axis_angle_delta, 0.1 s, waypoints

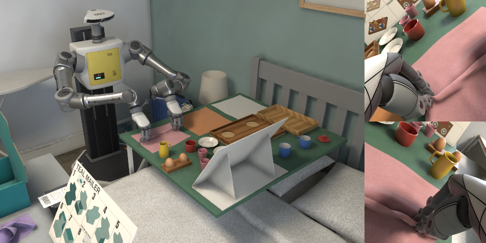R 729 -45 18, -3 0 -100, 100 -1 -3, 0, tips 18 45 135, 26 54 136, 4 52 135, -11 51 132. L 704 146 18, -5 0 -100, -100 0 5, 0, tips 19 -53 130, 24 -64 137, 6 -59 135, -11 -55 132. Base. Camera 2192 -777 978, -74 49 -47, 55 83 -1

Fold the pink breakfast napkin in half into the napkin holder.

right position: 0.0 0.0 0.0; thumb: 0.6 4.2 -2.3; index: -0.8 -2.4 -1.3; middle: 0.1 -1.1 -0.7; ring: 0.0 0.0 0.0
left position: 0.0 0.0 -0.1; rotation: -0.13 -0.41 -0.90 0.5; thumb: 0.3 -2.5 -1.5; index: -0.3 2.6 -1.2; middle: 0.0 1.1 -0.5; ring: 0.0 0.0 0.0
base: 0.0 0.0 0.0
